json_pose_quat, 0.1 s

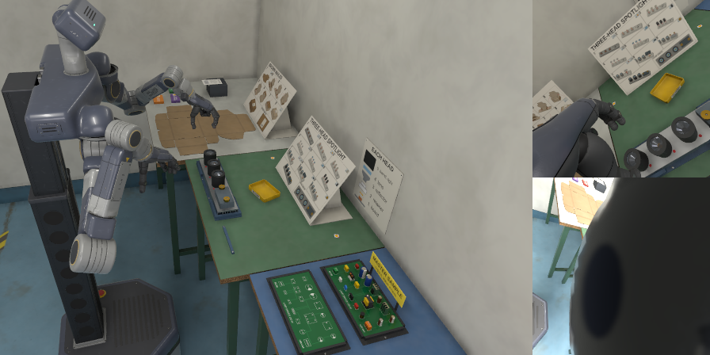R 210 -231 367, 1 0 -100, 68 73 1, 96, tips 15 -12 123, 21 106 124, 4 106 125, -13 107 122, -28 104 102. L 445 229 278, 0 0 -100, -100 1 0, 65, tips 15 -7 124, 23 -87 126, 6 -87 125, -10 -40 66, -21 -39 60. Base. Camera 161 -1283 1106, 29 77 -57, 95 -31 7
{"right": {"position": [0.210, -0.231, 0.367], "rotation": [0.002, 0.365, 0.931, 0.002], "gripper": 0.096, "thumb": [0.015, -0.012, 0.123], "index": [0.021, 0.106, 0.124], "middle": [0.004, 0.106, 0.125], "ring": [-0.013, 0.107, 0.122], "little": [-0.028, 0.104, 0.102]}, "left": {"position": [0.445, 0.229, 0.278], "rotation": [0.001, 0.704, -0.710, -0.002], "gripper": 0.065, "thumb": [0.015, -0.007, 0.124], "index": [0.023, -0.087, 0.126], "middle": [0.006, -0.087, 0.125], "ring": [-0.010, -0.040, 0.066], "little": [-0.021, -0.039, 0.060]}, "base": [0.000, 0.000, 0.000]}

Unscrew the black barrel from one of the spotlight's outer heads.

{"right": {"position": [0.211, -0.231, 0.367], "rotation": [0.001, 0.364, 0.931, 0.002]}, "left": {"position": [0.450, 0.227, 0.265], "rotation": [0.007, 0.661, -0.750, -0.020], "thumb": [0.015, -0.007, 0.125], "middle": [0.007, -0.087, 0.125], "little": [-0.021, -0.038, 0.059]}}
